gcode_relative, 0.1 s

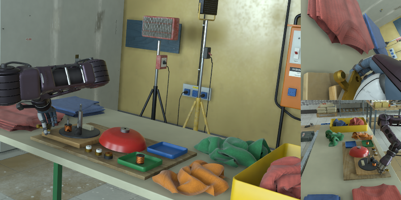R 455 71 44, 18 -14 -97, 74 67 4, 81, tips 12 -12 103, 18 81 105, 3 82 105, -10 72 102, -23 74 92. Base. Camera -644 -1062 505, 84 51 -20, 53 -84 7

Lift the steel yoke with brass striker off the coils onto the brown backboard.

G91 G1 X0.3 Y0.3 Z-2.6 A0.0 B0.0 C0.0 S65.9
